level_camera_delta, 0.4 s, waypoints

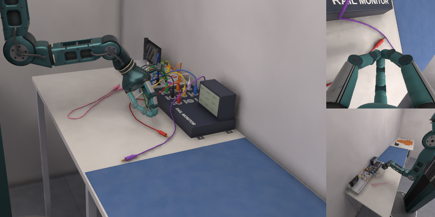R 4 615 1195, 51 69 -51, -36 -36 -86, 0, tips 0 -7 154, 7 4 154, -7 4 154. Base. Camera 677, 3 45 89, 100 -6 0

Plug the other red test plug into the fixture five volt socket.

R501503497500500500501t500504497i495497497m506496497 B500500500
